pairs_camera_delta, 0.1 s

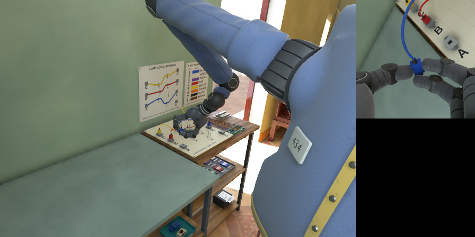R 8 66 1216, -60 56 57, 78 57 26, 5, tips 0 -15 159, 15 18 160, -15 6 159. Base. Camera 684, 5 -92 -40

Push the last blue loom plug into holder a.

position x=+18 y=+12 z=+27 rotation rx=+13.3 ry=-2.6 rz=-1.2 grip=-5 thumb thumb_x=+0 thumb_y=+8 thumb_z=-5 index index_x=+0 index_y=-8 index_z=-3 middle middle_x=+0 middle_y=-2 middle_z=-1
